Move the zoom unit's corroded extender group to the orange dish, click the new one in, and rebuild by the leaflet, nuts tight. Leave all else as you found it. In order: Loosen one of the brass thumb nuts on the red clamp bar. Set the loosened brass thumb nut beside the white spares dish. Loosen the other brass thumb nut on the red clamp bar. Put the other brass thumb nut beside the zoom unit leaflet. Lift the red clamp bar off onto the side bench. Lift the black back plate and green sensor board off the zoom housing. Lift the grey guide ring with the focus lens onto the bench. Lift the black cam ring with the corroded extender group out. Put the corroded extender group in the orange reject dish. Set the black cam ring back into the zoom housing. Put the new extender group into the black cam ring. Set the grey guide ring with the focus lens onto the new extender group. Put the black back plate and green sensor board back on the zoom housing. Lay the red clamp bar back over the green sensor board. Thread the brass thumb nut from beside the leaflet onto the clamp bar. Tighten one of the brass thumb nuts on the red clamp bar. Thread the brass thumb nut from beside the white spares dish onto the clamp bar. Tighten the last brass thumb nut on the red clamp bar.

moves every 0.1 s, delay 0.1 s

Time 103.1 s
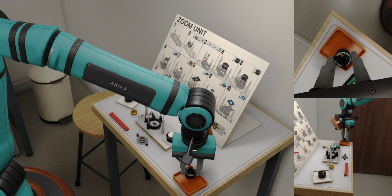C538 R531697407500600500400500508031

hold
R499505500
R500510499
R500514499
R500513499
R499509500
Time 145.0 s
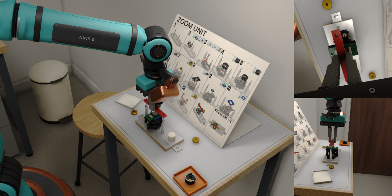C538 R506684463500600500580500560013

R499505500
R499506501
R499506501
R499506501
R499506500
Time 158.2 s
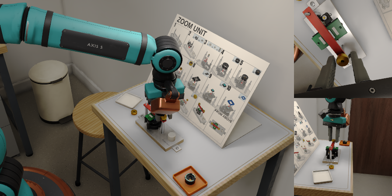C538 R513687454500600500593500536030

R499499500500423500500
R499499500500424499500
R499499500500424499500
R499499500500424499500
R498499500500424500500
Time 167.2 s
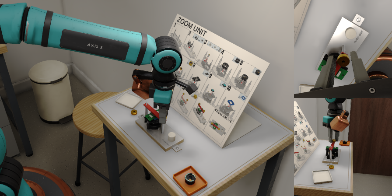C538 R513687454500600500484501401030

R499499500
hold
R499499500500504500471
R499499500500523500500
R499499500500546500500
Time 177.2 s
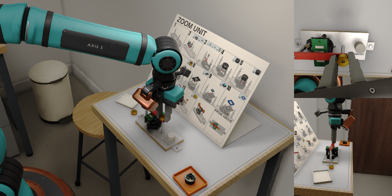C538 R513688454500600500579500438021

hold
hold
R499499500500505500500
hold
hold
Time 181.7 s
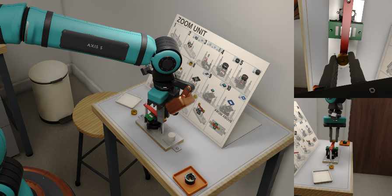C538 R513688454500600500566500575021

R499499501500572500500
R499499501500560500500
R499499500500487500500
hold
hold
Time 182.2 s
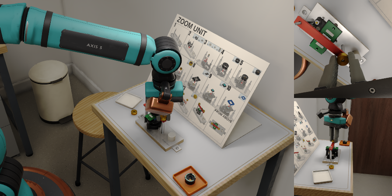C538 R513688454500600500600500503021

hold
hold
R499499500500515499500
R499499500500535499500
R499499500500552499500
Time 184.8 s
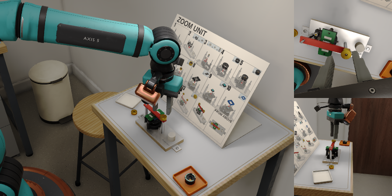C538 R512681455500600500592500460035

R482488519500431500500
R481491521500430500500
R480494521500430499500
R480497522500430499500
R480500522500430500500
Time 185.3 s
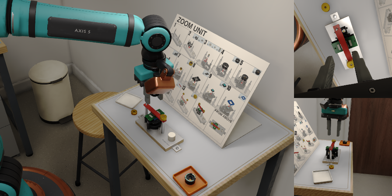C538 R504675463500600500583500555035

R481502521500429500500
R481505521500429500500
R481508520500430500500
R482511520500430500500
R483514518500430500500
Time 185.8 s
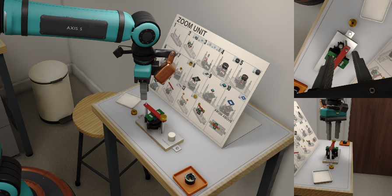C538 R498677471500600500512500599035

R484516517500429500500
R486518515500429500500
R487520514500430500500
R489522512500430500500
R490524510500430500500
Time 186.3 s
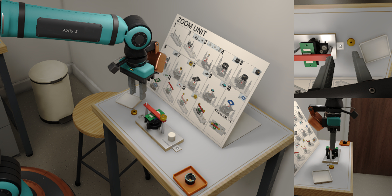C538 R492683477501600499425501566035

R492525508500431500500
R494526506500435500500
R496526504500447500500
R497525503500461501500
R497518501500477500500
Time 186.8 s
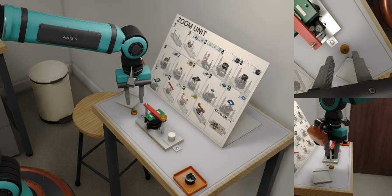C538 R489694481501600500404501473035

R498510501
hold
hold
hold
hold
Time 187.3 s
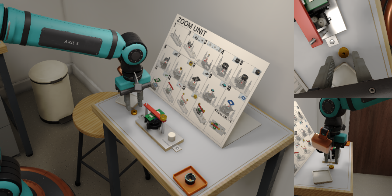C538 R488699482501600500411501454035

R499507499500500501500
R498514499500499501500
R499519499
R499517499
R499512499
hold
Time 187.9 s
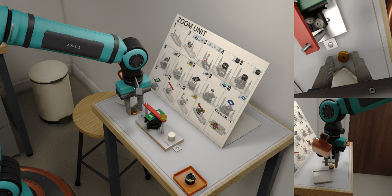C538 R488704482500600500412500453035

hold
hold
R499499500
hold
R499499500500500500466
hold
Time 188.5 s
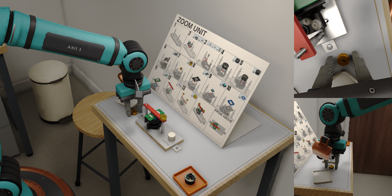C538 R488706481500600500412500453035

hold
hold
R499497500
R499490500500497499500
R500481499500492499500
R501467498500477500500
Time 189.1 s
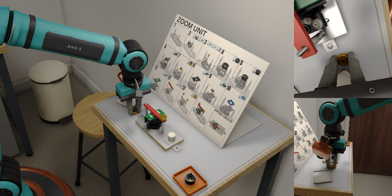C538 R488705482500600500412500452021

R503455496500461500500
R507446493500447500500
R512443488500441500500
R519451483500441500500
R524464479499446500500
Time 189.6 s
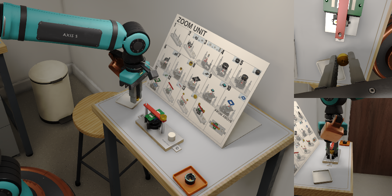C538 R491687479501600501454501411021

R523484479499457500500
R519500483499469500500
R512507489499482500500
hold
hold
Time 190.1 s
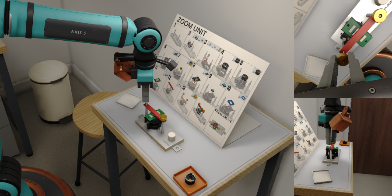C538 R499683473500600500501500400021

hold
R499499499
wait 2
R499500500
R499501500500499500500
R499503500
R499504500
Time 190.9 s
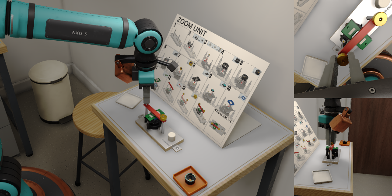C538 R499683472500600500503500400021

R499505500
R499506500
R498506500
R499507499
R499505499
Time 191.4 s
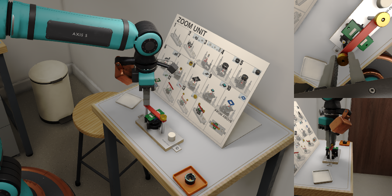C538 R499685472500600500503500400021

hold
hold
R500500500500523500500
R499500500500547499500
R499500500500565499500
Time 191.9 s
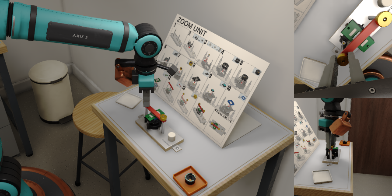C538 R499687472500600500503500400021

R499500500500573499500
R499500500501575500500
R499500500500576499500
R499500500500577499500
R499500500500577499500
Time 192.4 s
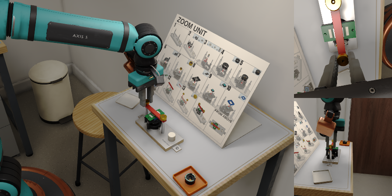C538 R499687472500600500419500442021

R500500500500577499500
R500500500500577499500
R500500500500577499500
R500500500500577499500
R500500500500577499500
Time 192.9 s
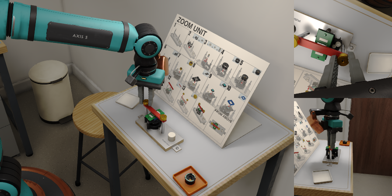C538 R499687472500600500409500541021

R500500500500577499500
R500500500500577499500
R500500500500577499500
R500500500500577499500
R500500500500577500500
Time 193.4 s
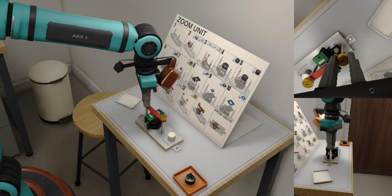C538 R499687472500600500489500599021

R500500500500577500500
R500500500500577500500
R500500500500577500500
R500500500500577500500
R500500499500577500500
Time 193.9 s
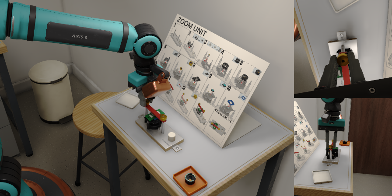C538 R499687472500600501581500559021

R500500499500577500500
R500500499500577500500
R500500499500577500500
R500500499500577500500
R499500500500573500500
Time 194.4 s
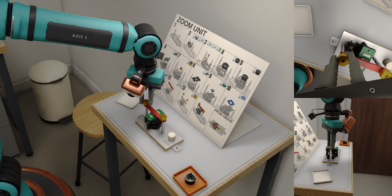C538 R499687472500600500592500460021

R499500500500554500500
hold
R499500500500514500500
hold
hold
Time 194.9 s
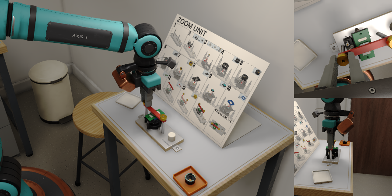C538 R499687472500600500548500412021

hold
hold
R499499500
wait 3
R499499500500477500510
R499500500500454500509
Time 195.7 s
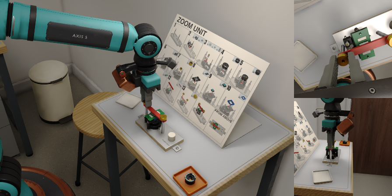C538 R499687472500600500546500411021

R499500500500435500500
R499500500500428500500
R499500500500425500500
R499500499500424500500
R499499499500424500500
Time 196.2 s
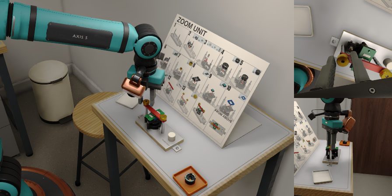C538 R499687472500600500598500479030

R499499499500424500500
R499499500500424500500
R499498500500424499500
R499498500500424499500
R499498500500423499500
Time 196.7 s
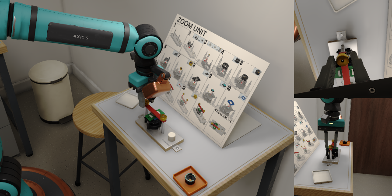C538 R499687472500600500568500574030

R499499500500423500500
R499499500500424500500
R499499500500424500500
R499499500500424500500
R499499500500424500500
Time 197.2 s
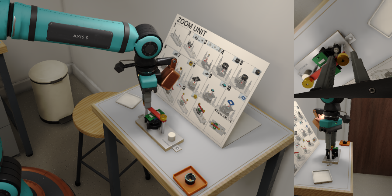C538 R499687472500600500470500595030

R499499500500424500500
R499499500500424500500
R498498500500424500500
R498498500500424500500
R499498500501423500500
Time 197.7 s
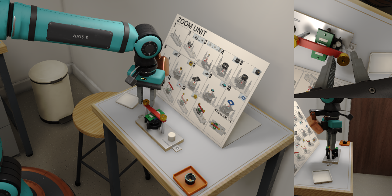C538 R499687472500600500405500533030

R499499500500423500500
R499499499500424500500
R499499499500424500500
R499499500500424500500
R499499500500424500500
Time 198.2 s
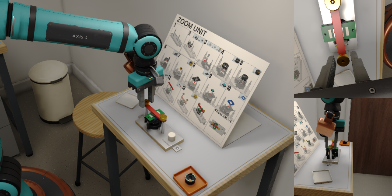C538 R499687472501600500432500427030

R499499500500427500500
R499499500500447500500
R499499500499469500500
hold
hold
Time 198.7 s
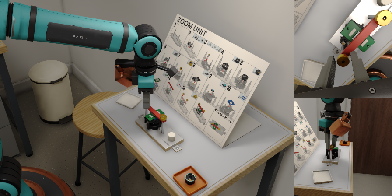C538 R499687472500600500501500400030

R499498500500499500500
hold
hold
R499499500500523500471
R499499500500546500500
R499499500500565500500
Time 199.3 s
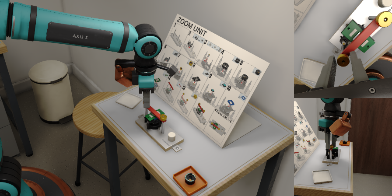C538 R499687472500600500499500400021

R499499500500573500500
R499499500500575500500
R499499500500576500500
R499499500500576500500
R499499501500576499500
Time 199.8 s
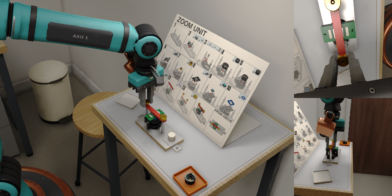C538 R499687472500600500425500434021

R499499501500576499500
R499499501500576499500
R500499501500576499500
R500499501500576499500
R500499501500577499500
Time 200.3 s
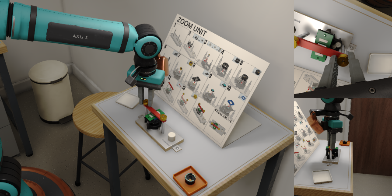C538 R499687472500600500409500541021

R500499501500577499500
R500499500500576499500
R500499500500576499500
R500499500500576499500
R501499500500576499500
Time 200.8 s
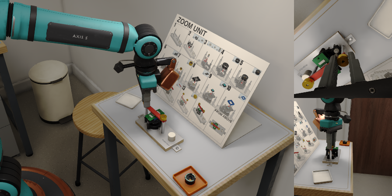C538 R499687472500600500490500600021

R501499500500576499500
R500499500500576499500
R500499500499577500500
R500499499500577500500
R500499499500576500500
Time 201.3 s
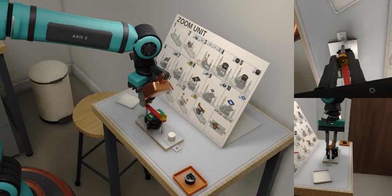C538 R499687472500600501574500567021

R500499499500576500500
R500499499500576500500
R500499499500576500500
R499499499500576500500
R499499499500573500500
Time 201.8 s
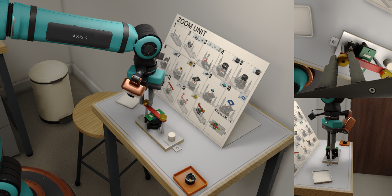C538 R499687472500600500592500460021

R499499499500554500500
hold
hold
hold
hold
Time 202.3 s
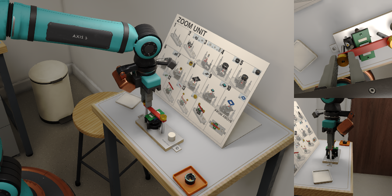C538 R499687472500600500547500412021

hold
R499499499500477500510
R499499499500454500509
R499499499500435500500
R499499500500427500500
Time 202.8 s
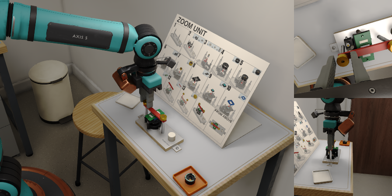C538 R499687472500600500561500421030

R499499500499425500500
R499499500499424500500
R499499500500424500500
R499499500500424500500
R499499500500424499500
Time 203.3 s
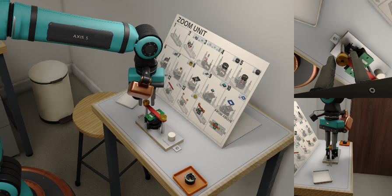C538 R499687472500600500600500500030

R498498500500424499500
R498498500500423499500
R499498500500423500500
R499499500500424500500
R499499500500424500500
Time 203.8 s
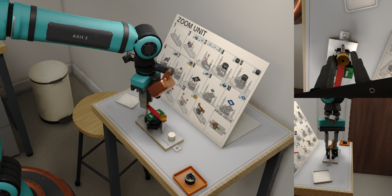C538 R499687472500600500541500591030

R499499500500424500500
R499499500500424500500
R499499500500424500500
R499499500500424500500
R499498500500424500500
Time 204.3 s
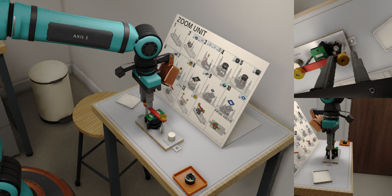C538 R499688472500600500442500582030

R499498500500424500500
R499499500500424500500
R499499500500423500500
R499499499500423500500
R499499499500424500500
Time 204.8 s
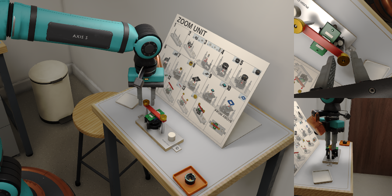C538 R499687472501600500400501491030

R498499500500424500500
R498499500500424501500
R499498500500424501500
R499498500500428500500
R499499500500447500500
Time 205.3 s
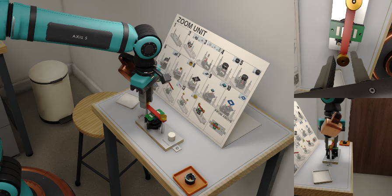C538 R499687472500600500457500410030

R499499500500469500500
hold
hold
hold
hold
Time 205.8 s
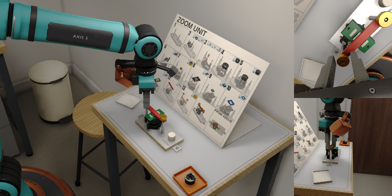C538 R499687472500600500503500400030

R499499500500523500471
R499499500500546500500
R499499500500565500500
R499499500500573500500
R499499500500575500500
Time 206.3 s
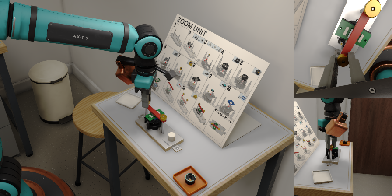C538 R499687472500600500476500403021

R499499500500576500500
R499499500500576500500
R499499500500576500500
R499499501500576500500
R499499501500576500500
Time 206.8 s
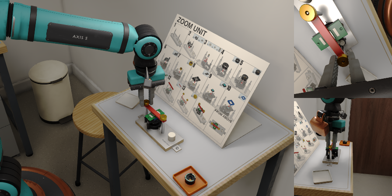C538 R499688472500600500404500471021

R500499501500576500500
R500499501500576500500
R500499501500576500500
R500499500500577500500
R500499500500577499500
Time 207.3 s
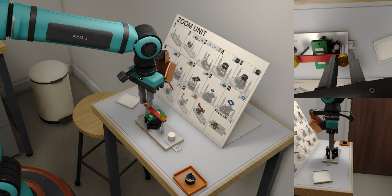C538 R499688472500600500426500567021

R500499500500576499500
R500499500500576499500
R500499500500576500500
R500499500500576500500
R500499500500576500500
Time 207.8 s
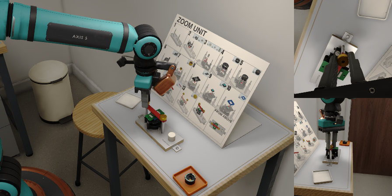C538 R499688472500600500521500598021

R500499500500576500500
R500499499500577500500
R500499499500577500500
R500499499500577500500
R500499499500576500500
